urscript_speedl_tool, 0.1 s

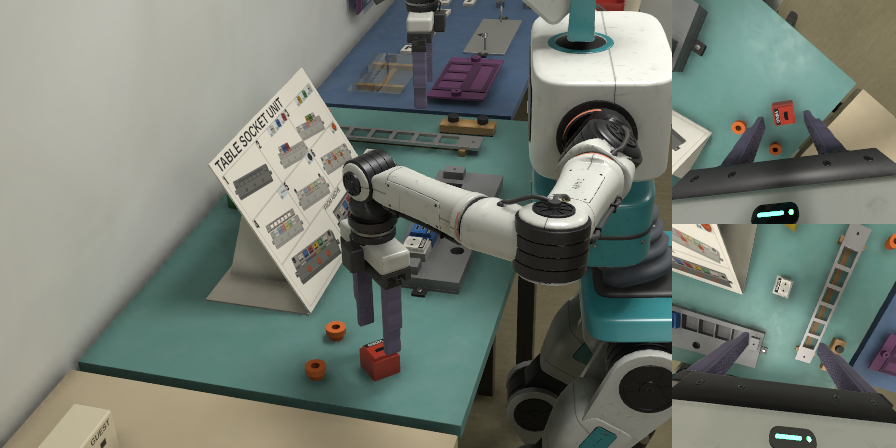R 125 787 1915, 0 100 0, 16 0 99, 128. L 5 891 1243, 0 100 0, 44 0 -90, 73. Base. Camera 965, -3 49 87, 100 7 0

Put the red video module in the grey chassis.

speedl(in_tool([0.000, 0.000, 0.000, 0.00, 0.00, 0.00]), a=5) # right
rq_move(0) # right
speedl(in_tool([0.002, -0.010, 0.060, 0.00, 0.00, 0.00]), a=5) # left
rq_move(110) # left
set_base([0.000, 0.000, 0.00])
